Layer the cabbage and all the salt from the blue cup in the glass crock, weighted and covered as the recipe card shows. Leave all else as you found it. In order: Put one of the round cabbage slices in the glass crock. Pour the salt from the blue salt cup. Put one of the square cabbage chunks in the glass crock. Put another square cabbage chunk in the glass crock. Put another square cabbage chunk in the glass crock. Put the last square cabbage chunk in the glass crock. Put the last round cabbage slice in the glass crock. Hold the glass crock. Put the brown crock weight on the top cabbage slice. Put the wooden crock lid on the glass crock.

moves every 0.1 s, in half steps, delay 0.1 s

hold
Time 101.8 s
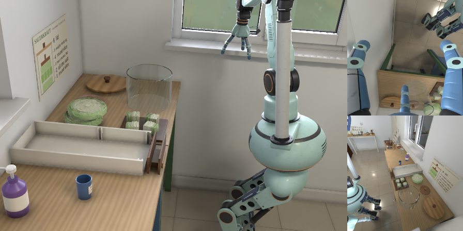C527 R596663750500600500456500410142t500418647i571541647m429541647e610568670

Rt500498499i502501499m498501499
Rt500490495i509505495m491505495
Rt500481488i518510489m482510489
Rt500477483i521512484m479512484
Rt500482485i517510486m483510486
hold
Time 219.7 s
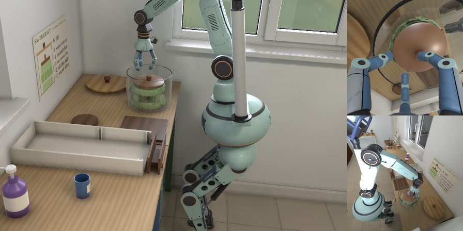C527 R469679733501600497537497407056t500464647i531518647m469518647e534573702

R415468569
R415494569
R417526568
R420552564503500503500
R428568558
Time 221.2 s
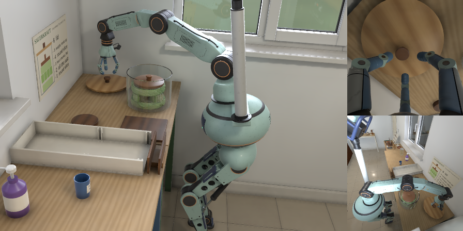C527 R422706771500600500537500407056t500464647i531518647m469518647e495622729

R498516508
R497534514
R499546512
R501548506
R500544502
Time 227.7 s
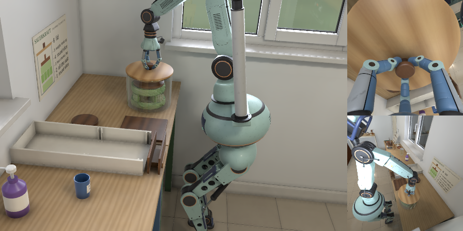C527 R483679722502600494537494407017t500484644i513508644m483510646e547568695

R500498500
hold
hold
hold
R500500500t500508496i487495493m517492491
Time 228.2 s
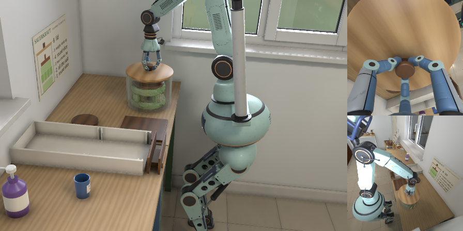C527 R483679722502600494537494407018t500484644i513508644m483510646e547568695

Rt500501499i498499499m503498499
Rt500498500i501501500m499501500
R500496500t500497500i503502500m497502500
Rt500492500i508505500m494504499
Rt500480501i519511501m484509500
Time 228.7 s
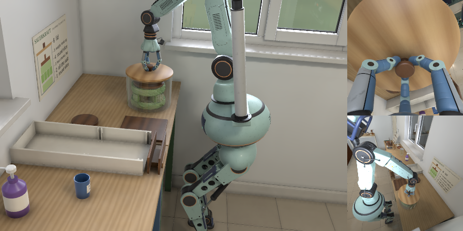C527 R483679722502600494537494407025t500480645i516509645m480511646e547568695

Ri519511501m484510500
Rt500489501i512507501m490506500
Ri504502500m498501500
hold
R500492500
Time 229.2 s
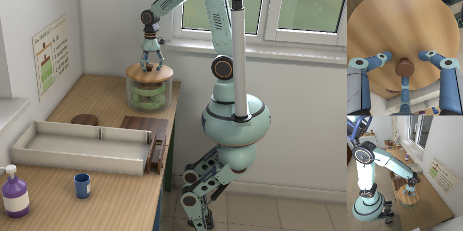C527 R483679722502600494537494407061t500462646i533519646m466520646e547568695

R500468500
R502444500
R502426500502500500500
R500416500504500501500
R500414498506500501500
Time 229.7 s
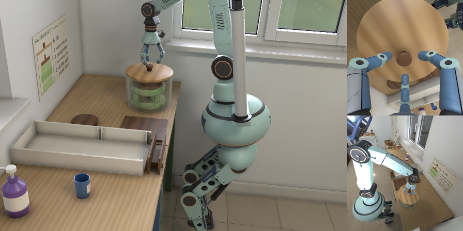C527 R483668722502600495537495407060t500462646i533519646m467519646e553566693

R500420498506500501500
R500436500504500501500
R500456500502500500500
R500478500502500500500
hold
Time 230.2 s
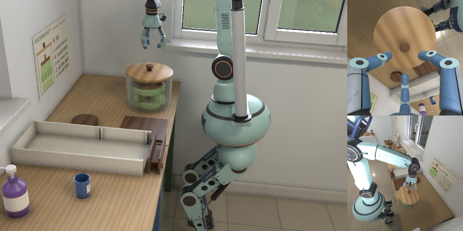C527 R483649722500600500537500407060t500462646i533519646m467519646e561564689

R500500500
hold
hold
hold
hold
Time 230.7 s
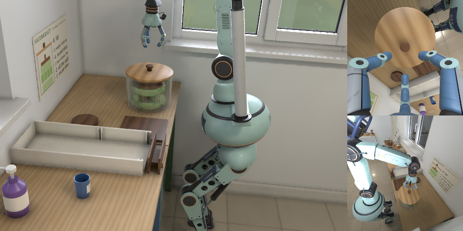C527 R483648722500600500537500407060t500462646i533519646m467519646e561564689

hold
hold
hold
hold
hold
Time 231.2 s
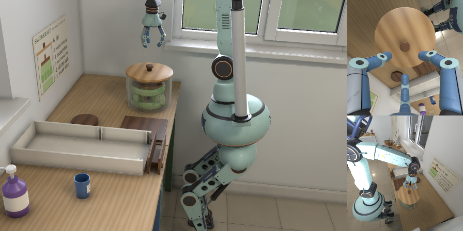C527 R483648722500600500537500407060t500462646i533519646m467519646e561564689

done
